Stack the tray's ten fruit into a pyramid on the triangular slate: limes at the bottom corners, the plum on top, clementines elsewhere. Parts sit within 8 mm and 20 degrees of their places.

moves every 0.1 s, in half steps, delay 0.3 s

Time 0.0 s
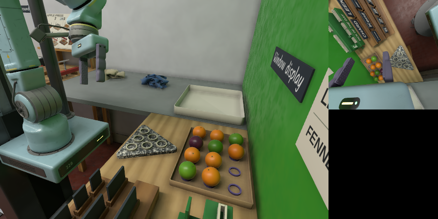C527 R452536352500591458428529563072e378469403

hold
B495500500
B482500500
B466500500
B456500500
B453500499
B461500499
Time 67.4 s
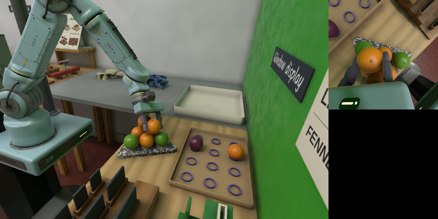C527 R487587376522577440421478443051e422486407

hold
hold
hold
hold
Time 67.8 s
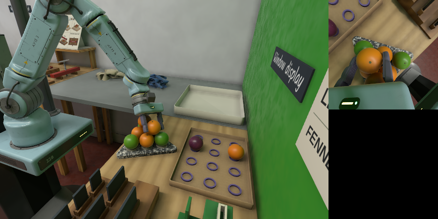C527 R487587376522577440421478442058e423486407

R498494500
R494488501
R496472509
R501458516
R518448519500498498500
R538450515500496498500
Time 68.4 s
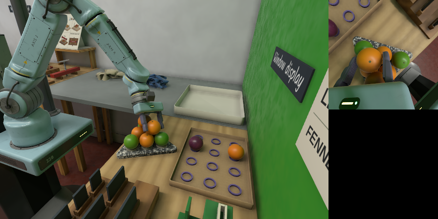C527 R486586377522577440421478443058e421485407

R567470500498492498500
R589498486497490496500
R602512479499488496500
R601514477499488496500
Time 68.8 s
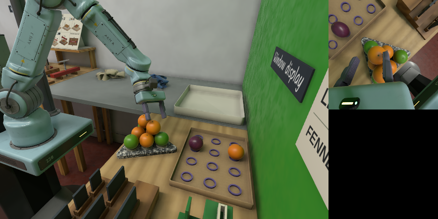C527 R490576380524577440422479441058e417483407

R601516475497488495500
R599518477497488495500
R599518475499488496500
R601518475499488496500
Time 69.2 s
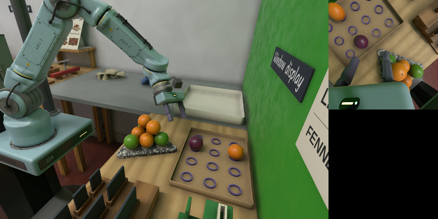C527 R511576376530575442426480436058e429491405

R599520475497488495500
R597522476497488495500
R591522477499488494500
R579522478499490496500
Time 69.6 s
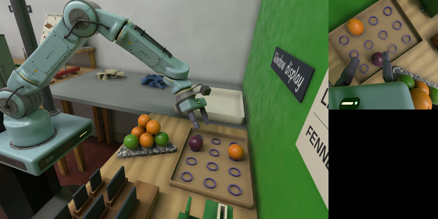C527 R532580371537574443431480430058e442503401

R559518482499492496500
R540518488500494498500
R519510494500496498500
R505504497
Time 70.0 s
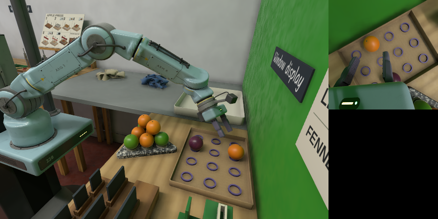C527 R551585366544572445436481425058e453519397

hold
hold
hold
R502512491
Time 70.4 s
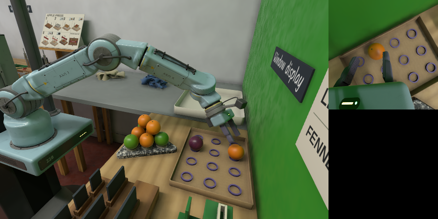C527 R556587364546571446438482423058e456524395

R505528485
R506542480
R507544482
R507540484
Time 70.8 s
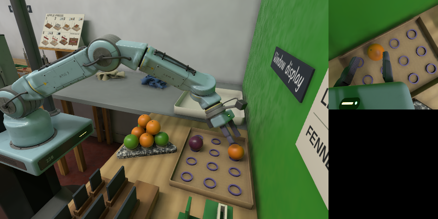C527 R557589363546571446438482423058e456525395

R506532489
R504522491
R503514493
R502506500
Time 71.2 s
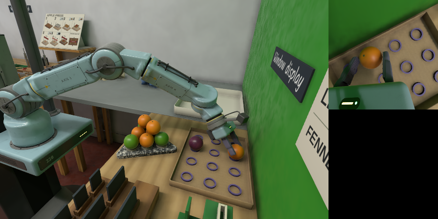C527 R558597359546571446438482423058e459531393

R503502504
hold
hold
R500500500500500500493
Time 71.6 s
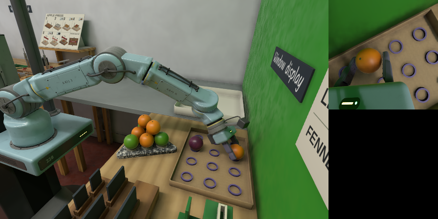C527 R559600358546571446438482423058e460534392

hold
hold
hold
hold
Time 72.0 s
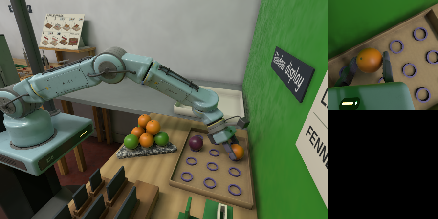C527 R559600359546571446438482423055e460534392

hold
R498482500
R494464501500496500500
R474452503502486498500
R450456506505476497500
R430454508505470497500e430392469
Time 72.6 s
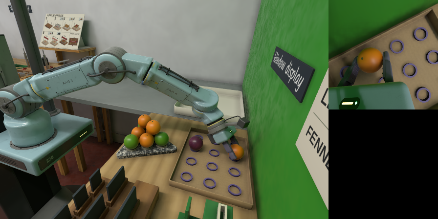C527 R559599359546571446439482423052e460533392

R420452510505466497500e421392472
R415452514507464494500
R411454514505464495500
R423464512504470497500
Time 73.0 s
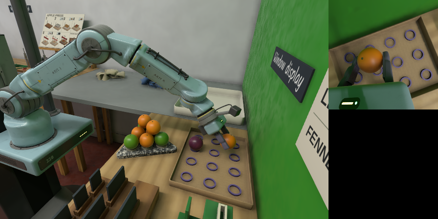C527 R549589360555571456451485414052e449515388

R439474511504476499500
R451480508504480499500
R449482509504480499500e466466534
R435476511505472497500e457462538
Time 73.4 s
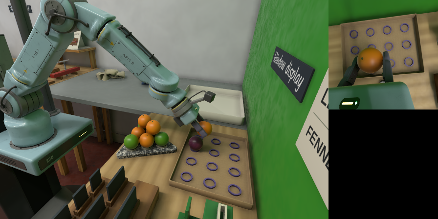C527 R531580363566570474474489404051e433496387

R424472516507466496500
R415474513507464496500
R420482517508464498500
R422488518510464498500
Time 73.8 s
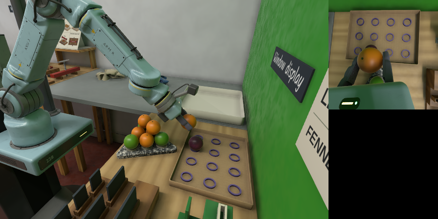C527 R520575365570570488491492401052e424488392

R424492516510464498500
R424500518510464498500
R426512519510464498500
R438526515508466498500
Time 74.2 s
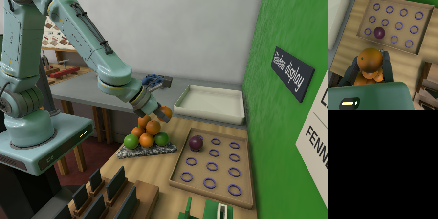C527 R502570369572569512518499402052e410480389

R453538512506470499500
R471542508506478499500
R489534504504486499500
R498518502502492500500
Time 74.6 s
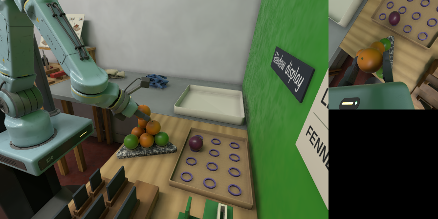C527 R486572373567566534542504409051e405479385

hold
hold
hold
hold
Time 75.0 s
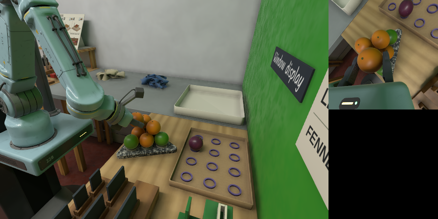C527 R482579374563564544553506416051e409482380

hold
R500504500
R502518502
R505534505
R505538505
R503534504
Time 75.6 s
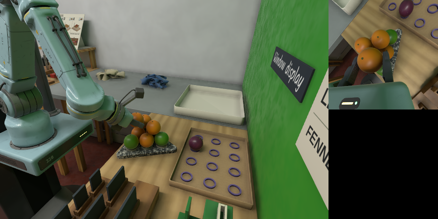C527 R482580374563564544553506416051e409482379

R502522502
R500512502
R500504502
R500502500500500500507
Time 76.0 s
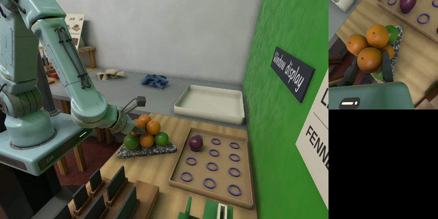C527 R483587375563564544553506416051e414486377

R500500500
hold
hold
hold
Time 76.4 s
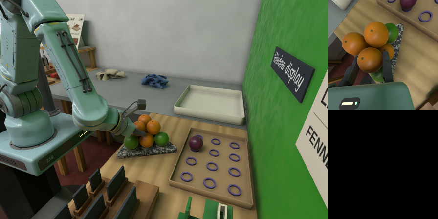C527 R484589375563564544553506416052e416487376

hold
R501496496
R500490492
R494472489
R493454487500500502500
R515444483501500504500
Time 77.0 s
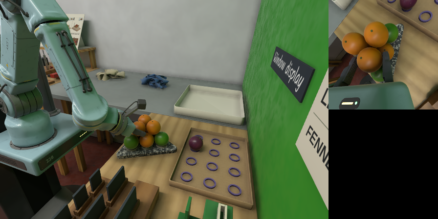C527 R484588375563564544553506416059e416486376

R544448477499498506500
R573470479498496511500
R593492485498498511500
R606510488500498510500
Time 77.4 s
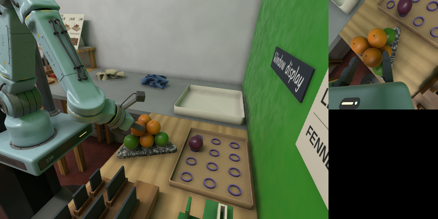C527 R484580372562565545553507416059e411483378

R606516490500498510500
R602524491499498513500
R601528495499498513500
R591534497500498510500
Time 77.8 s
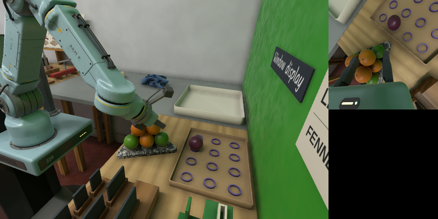C527 R503576368555570545554511417059e420489378

R578536500500498508500
R554536503
R529530504498500502500
R513518503
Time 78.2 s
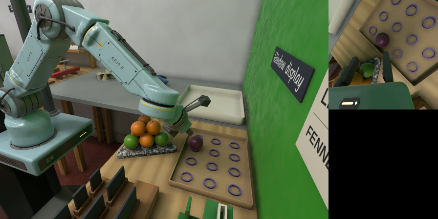C527 R524582366548575546555515418058e437503376

hold
R500500500500500500500
hold
R500500500
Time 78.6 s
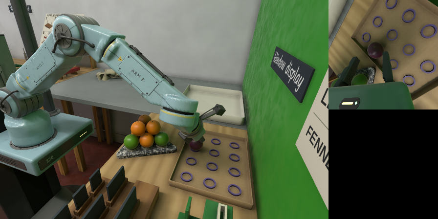C527 R532588367545577546555516418059e444512376

hold
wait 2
R501516504
R504534509
R507548515
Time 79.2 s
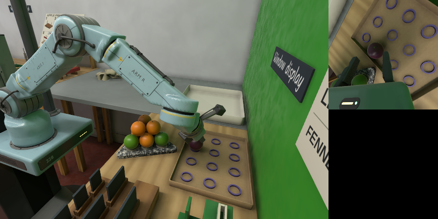C527 R532588367545577546555516418059e444512376

R508550517
R508546517
R507536513
R504524509
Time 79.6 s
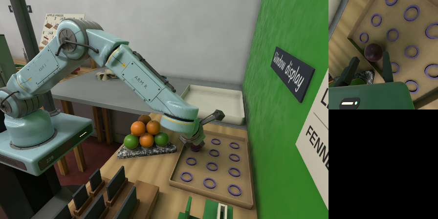C527 R533594369545577546555516418058e446515377

R501514506
R499504504
R499502504
hold
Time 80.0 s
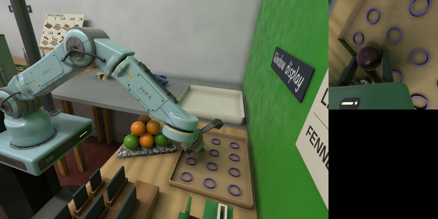C527 R534603372545577546555516418059e449519377

hold
R498498500500500500492
hold
R500500500
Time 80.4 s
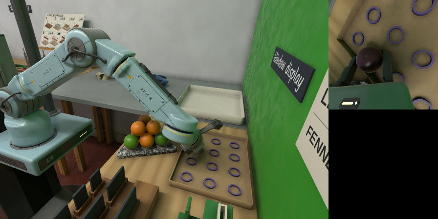C527 R534603373545577546555516418059e449519377

hold
hold
hold
R500482500
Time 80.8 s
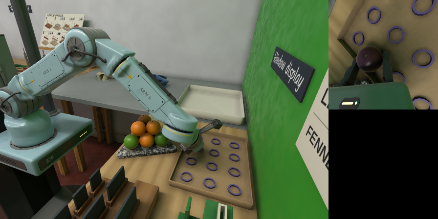C527 R534603373545577546555516418051e449519377

R498462500500500498500
R486440503499496494500
R473430506498494490500
R451422508497492486500
R431426512497492486500
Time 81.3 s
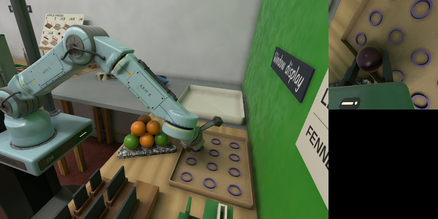C527 R534599373546577545555516418051e448517378

R417434515499492484500
R411442516497492484500
R410450517497490486500
R409456515497490486500
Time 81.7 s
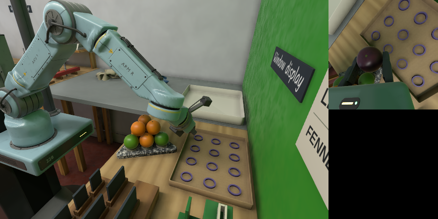C527 R524584375550573547560509421051e436502379

R411464514497492486500
R419474515498494488500
R439486511498494490500
R458496507499496494500
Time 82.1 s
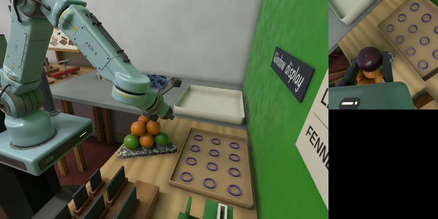C527 R504573378555568548566500425051e419487381

R480502502502498498500
R494502501
hold
hold
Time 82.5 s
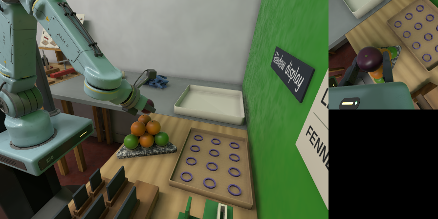C527 R491569381558565549569493427051e408480383

hold
R502516500
R502530500
R502534500
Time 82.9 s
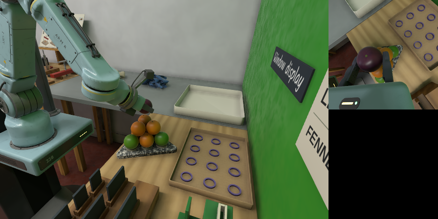C527 R490569381558564550569494428051e408480383

R500528500
R500520500
R500512498
hold
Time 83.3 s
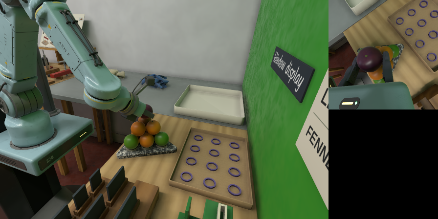C527 R490575381558564550569494428051e411482381

R500502500500500500507
hold
hold
hold
